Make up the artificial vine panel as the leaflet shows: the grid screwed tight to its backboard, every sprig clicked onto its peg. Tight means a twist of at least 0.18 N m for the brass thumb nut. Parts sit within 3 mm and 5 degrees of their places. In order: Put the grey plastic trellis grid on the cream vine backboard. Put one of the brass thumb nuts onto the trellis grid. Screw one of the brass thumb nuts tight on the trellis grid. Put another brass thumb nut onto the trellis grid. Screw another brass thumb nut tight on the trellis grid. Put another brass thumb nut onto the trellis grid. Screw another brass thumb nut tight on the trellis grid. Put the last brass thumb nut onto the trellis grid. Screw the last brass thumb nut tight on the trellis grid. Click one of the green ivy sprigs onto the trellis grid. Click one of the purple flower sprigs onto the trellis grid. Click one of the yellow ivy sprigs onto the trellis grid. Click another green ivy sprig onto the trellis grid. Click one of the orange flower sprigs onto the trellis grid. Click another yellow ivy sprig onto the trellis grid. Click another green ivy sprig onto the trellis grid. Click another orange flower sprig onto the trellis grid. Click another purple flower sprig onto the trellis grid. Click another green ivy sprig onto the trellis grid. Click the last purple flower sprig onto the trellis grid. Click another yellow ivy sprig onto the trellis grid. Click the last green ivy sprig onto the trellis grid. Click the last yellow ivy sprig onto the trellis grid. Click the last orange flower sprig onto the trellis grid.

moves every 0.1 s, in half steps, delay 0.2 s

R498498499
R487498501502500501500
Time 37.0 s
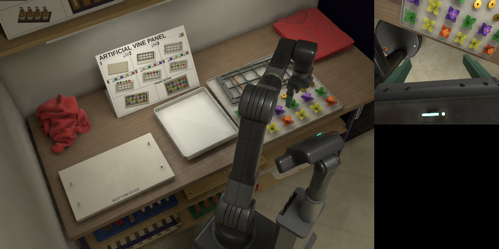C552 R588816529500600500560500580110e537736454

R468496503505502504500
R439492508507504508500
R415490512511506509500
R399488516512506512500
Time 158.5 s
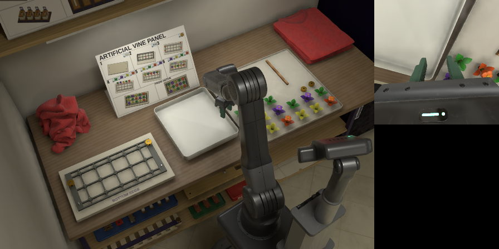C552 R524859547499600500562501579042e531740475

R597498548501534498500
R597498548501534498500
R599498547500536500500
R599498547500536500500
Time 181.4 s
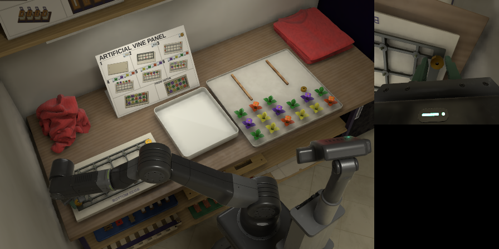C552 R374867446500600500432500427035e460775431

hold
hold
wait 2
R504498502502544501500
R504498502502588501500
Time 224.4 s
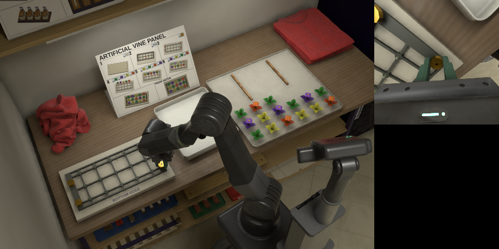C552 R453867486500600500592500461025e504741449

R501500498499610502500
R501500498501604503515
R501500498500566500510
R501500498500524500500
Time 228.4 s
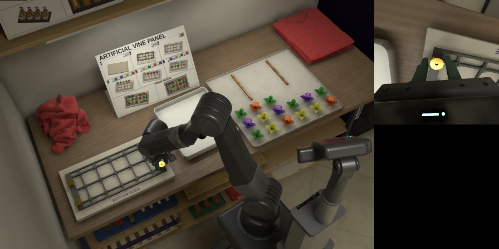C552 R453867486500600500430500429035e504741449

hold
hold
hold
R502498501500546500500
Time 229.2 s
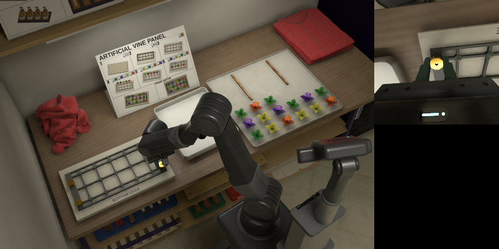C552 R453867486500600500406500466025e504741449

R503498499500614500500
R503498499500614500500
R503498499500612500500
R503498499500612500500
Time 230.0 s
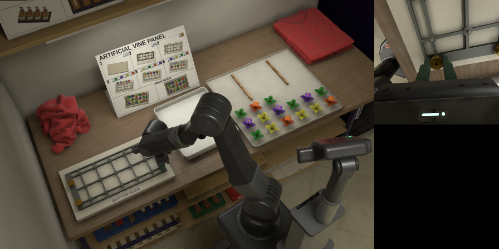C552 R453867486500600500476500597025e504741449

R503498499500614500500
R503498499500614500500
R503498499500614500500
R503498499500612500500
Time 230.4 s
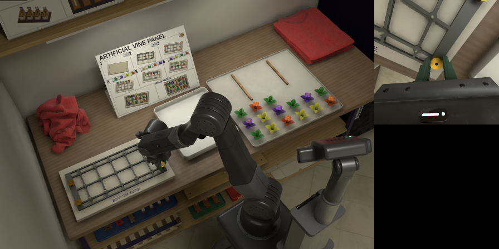C552 R453868486500600500556500583025e504741449

R503498499500612500500
R503498499500614500500
R503498499500614500500
R503498499500612500500
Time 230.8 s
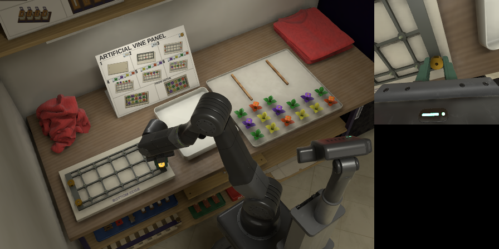C552 R453868486500600500599500514025e504741449

R503498499500612500500
R501498498500614500500
R501498498500614500500
R501498498500612500500
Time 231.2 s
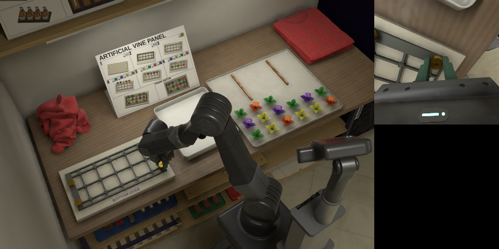C552 R453868486500600500577500436025e504741449

R501498498500606500514
R501498498500568500510
hold
hold
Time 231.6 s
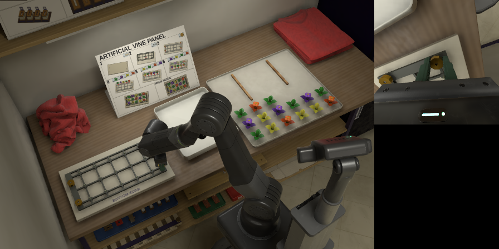C552 R453868486500600500510500400025e504741449

R502498501500492500500
R502498501500454500500
R503498499500412500500
R503498499500390500500
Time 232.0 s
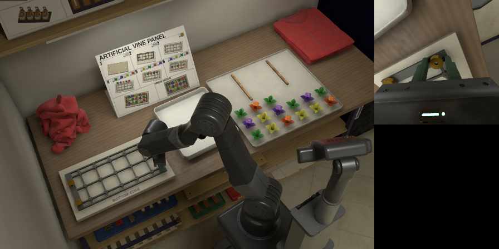C552 R453867486500600500511500401035e504741449

R503498499500386500500
R502500501500388500500
R502500501500388500500
R502498501500386500500
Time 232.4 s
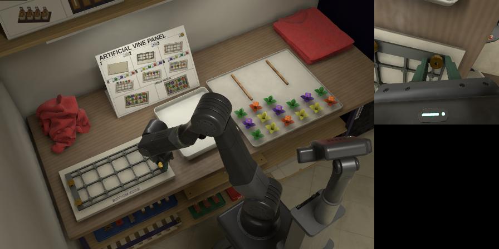C552 R453867486500600500579500439035e504740449

R503498499500386500500
R503498499500388500500
R501500498500388500500
R500500500500386500500
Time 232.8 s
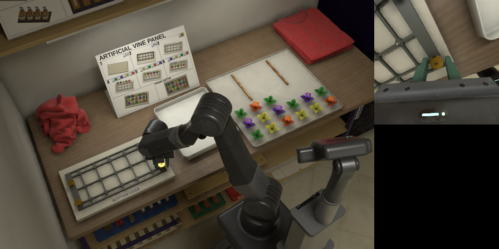C552 R453867486500600500598500518035e504740449

R502498501500386500500
R503498499500388500500
R503498499500388500500
R503500499500388500500
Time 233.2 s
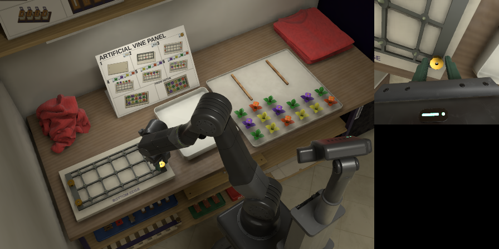C552 R453867486500600500553500585035e504741449

R502500501500388500500
R502498501500386500500
R502498501500386500500
R503498499500388500500
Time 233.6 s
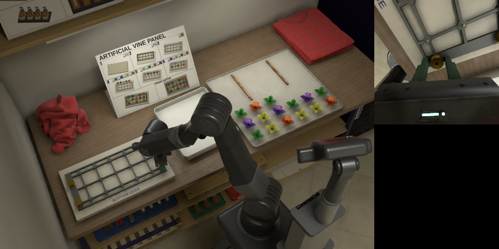C552 R453868486500600500473500596035e504741449

R503500499500388500500
R501498498502386501500
R500498500502386501500
R502498501500388500500
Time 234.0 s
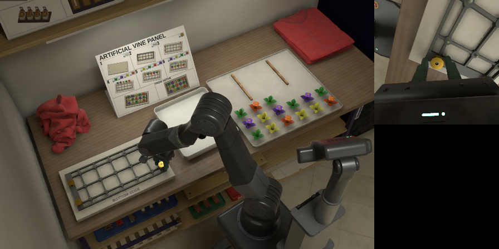C552 R453867486500600500410500544035e504741449

R502500501500388500500
R503500499500386500500
R503498499500394500500
R503498499500434500500
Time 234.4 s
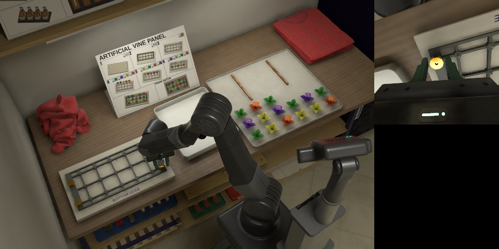C552 R453867486500600500407500462035e504741449

R502498501500476500500
hold
R500500500500500500484
R501500498
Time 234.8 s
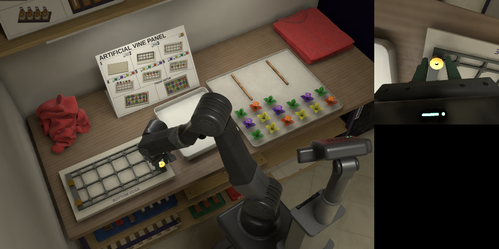C552 R453867486500600500430500429035e504740449

hold
hold
hold
hold
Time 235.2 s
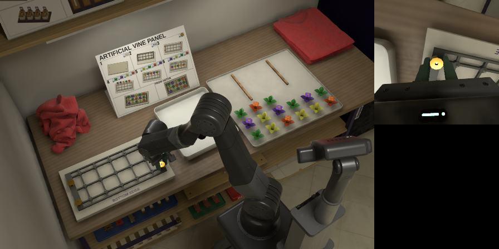C552 R453867486501600500430501429026e504741449

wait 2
R503498499499546502500
R503498499499594502500
R503498499500612500500
R503498499500612500500
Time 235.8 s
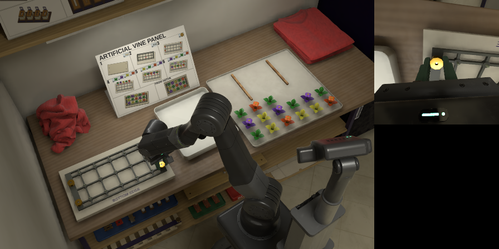C552 R453867486500600500415500447025e504741449

R503498499500614500500
R503498499500614500500
R503498499500612500500
R503498499500612500500
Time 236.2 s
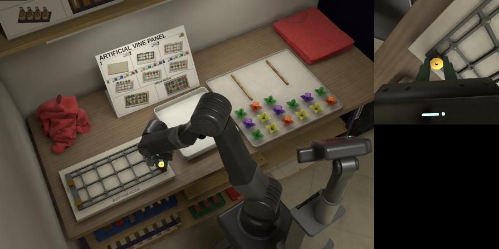C552 R453868486500600500404500528025e504741449

R503498499502614501500
R503498499502614501500
R503498499500612500500
R503498499500612500500
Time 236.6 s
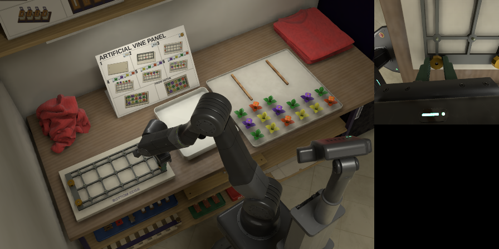C552 R453868486500600500456500590025e504741449

R503498499500614500500
R503498499500614500500
R503498499502612501500
R503498499502612501500
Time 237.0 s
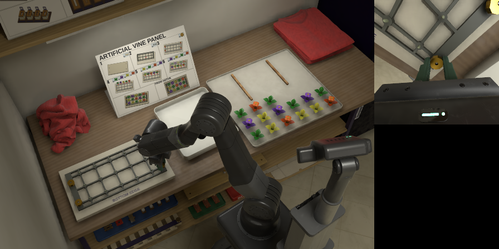C552 R453868486500600500537500593025e504741449

R503498499500614500500
R503498499500614500500
R503498499500614500500
R503496499500612500500
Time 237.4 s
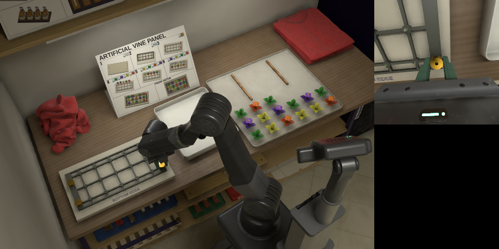C552 R453868486500600500594500534025e504741449

R503496499500612500500
R503496499502614501500
R503496499502614501500
R503496499500612500500
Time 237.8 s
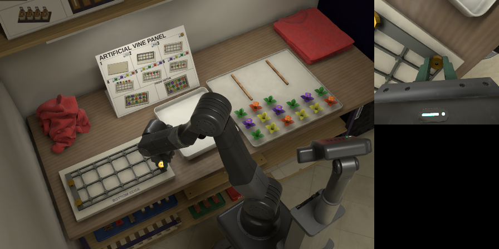C552 R453868486500600500589500453025e504741449

R503496499500612500500
R503496499502606501515
R503496499502568501510
hold
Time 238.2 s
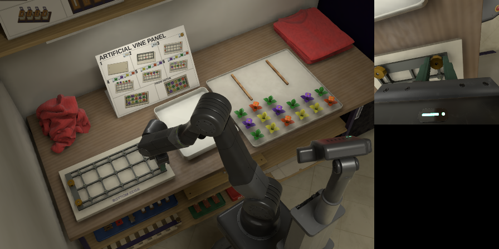C552 R453868486500600500525500403025e504741449

R503496499500504500500
hold
hold
R500500500500492500500
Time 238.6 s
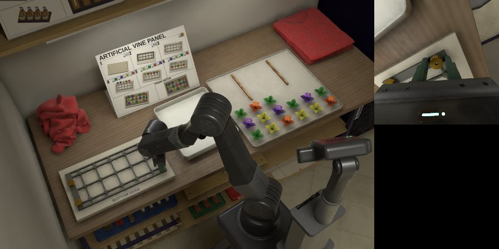C552 R453867486501600500505500400035e504741449

R500500500500452500500
R503500499500410500500
R503498499500392500500
R503498499500388500500
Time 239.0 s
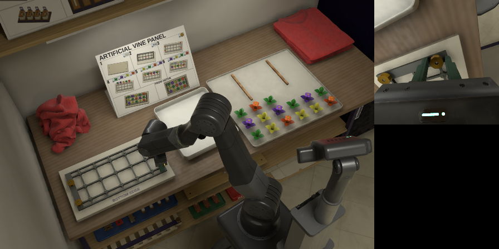C552 R453867486501600500528500404035e504741449

R502498501500386500500
R502500501500386500500
R502498501498388499500
R503498499498388499500
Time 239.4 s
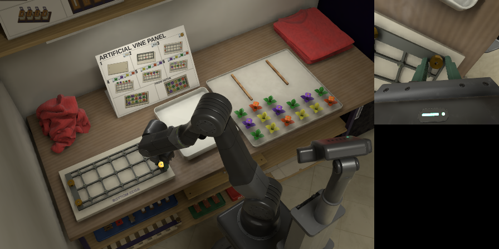C552 R453867486500600501590500457035e504740449

R501498498500388500500
R503500499500388500500
R502500501500386500500
R502500501500386500500
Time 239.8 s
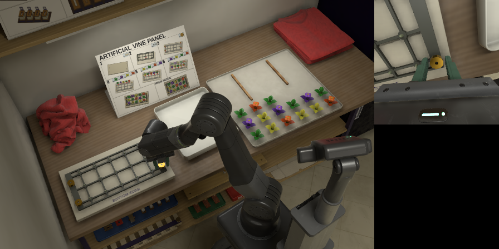C552 R453867486500600500593500537035e504740449

R501498498500388500500
R503498499500388500500
R502498501500386500500
R502498501500386500500
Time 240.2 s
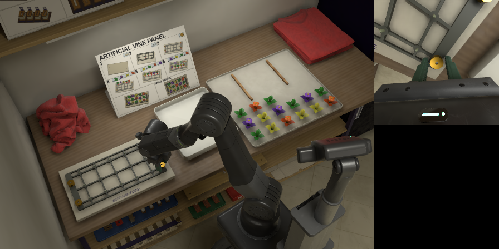C552 R453867486500600500534500594035e504741449

R501498498500388500500
R503500499500388500500
R503500499500388500500
R502498501500386500500
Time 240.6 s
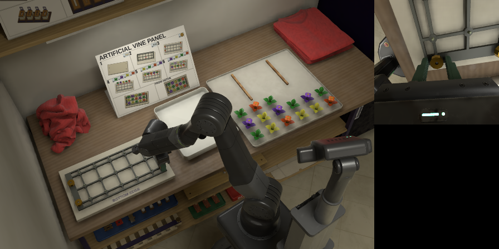C552 R453867486500600500462500593035e504740449

R500498500500386500500
R502498501500388500500
R503500499500388500500
R503498499500386500500
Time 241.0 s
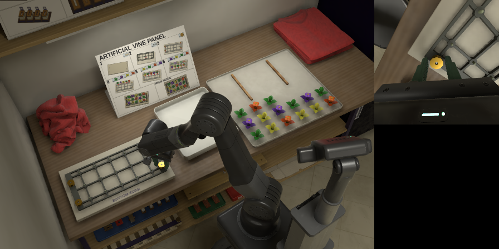C552 R453867486500600500403500524035e504741449

R503498499500386500500
R502498501500396500500
R503500499500434500500
hold
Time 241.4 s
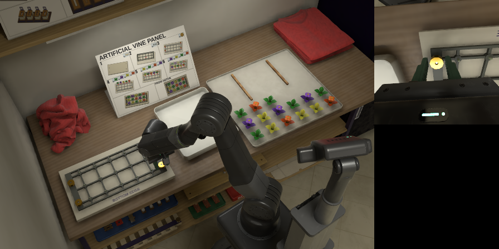C552 R453867486501600500417500444035e504741449

hold
R500498500499500502484
hold
R502498501
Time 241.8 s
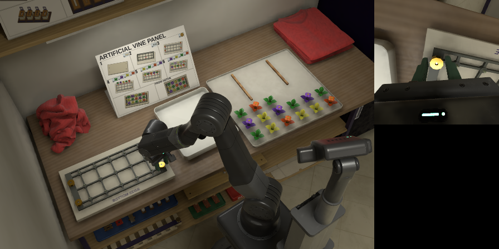C552 R453867486501600500429500429035e504741449

hold
hold
hold
hold
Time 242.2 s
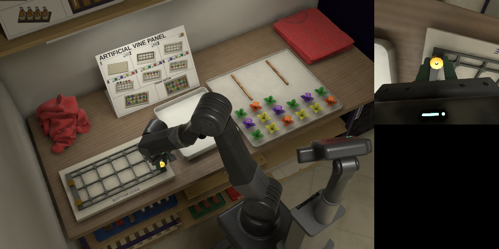C552 R453867486500600500429500429025e504741449

hold
R503500499500546500500
R503500499500594500500
R503500499500612500500
R503500499500612500500
R503500499500612500500
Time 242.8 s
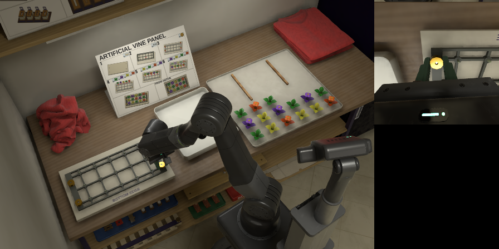C552 R453867486500600500410500456025e504740449

R503498499500612500500
R503498499500614500500
R503498499500614500500
R503498499500612500500
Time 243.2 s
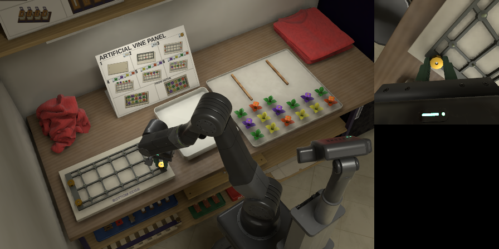C552 R453867486500600500407500537025e504740449

R503498499500612500500
R503498499500614500500
R503498499500614500500
R503498499500614500500
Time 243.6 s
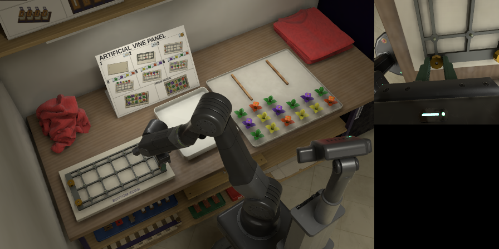C552 R453867486500600500465500594025e504740449

R503498499500612500500
R503498499500612500500
R503498499500614500500
R503498499500614500500
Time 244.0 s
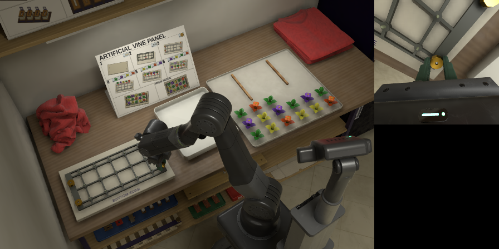C552 R453867486500600500547500588025e504741449

R503498499500612500500
R503498499500612500500
R503498499500614500500
R503498499500614500500
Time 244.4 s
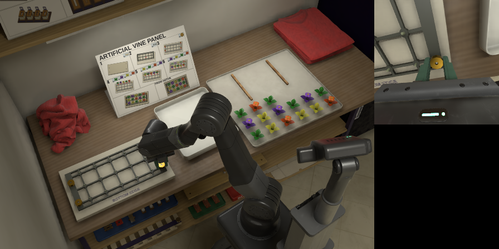C552 R453867486500600500597500525025e504741449

R503498499500612500500
R503498499500612500500
R503498499500614500500
R503498499502614501500
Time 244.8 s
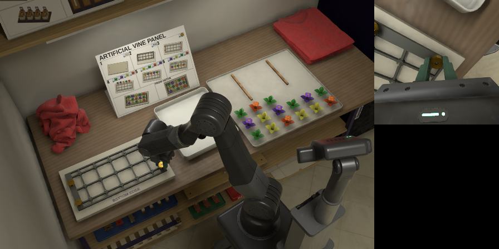C552 R453868486500600500583500445025e504741449

R503498499502606501514
R503498499500566500510
R503498499500524500500
hold
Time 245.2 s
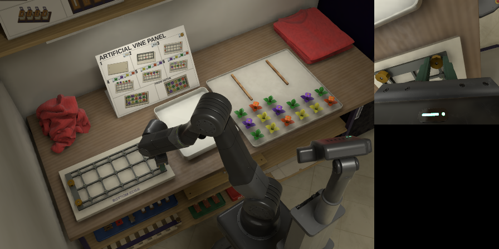C552 R453868486500600500516500401025e504741449

R502498501500492500500
R500498500500454500500
R501498498500412500500
R503498499500390500500
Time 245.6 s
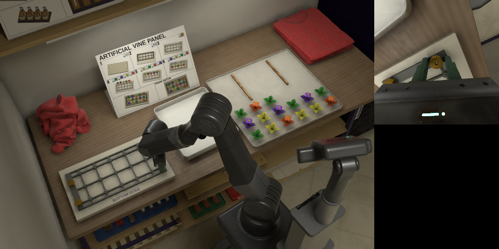C552 R453867486500600500507500400035e504741449

R502500501500386500500
R502500501500388500500
R503498499500388500500
R503498499500386500500
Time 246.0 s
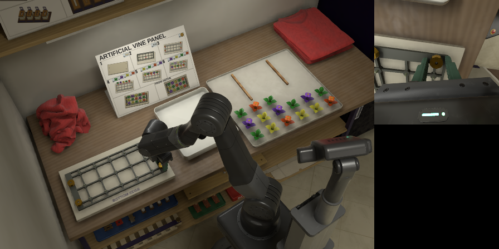C552 R453867486500600500572500431035e504741449

R502498501500386500500
R500500500500388500500
R500498500500388500500
R503498499500388500500
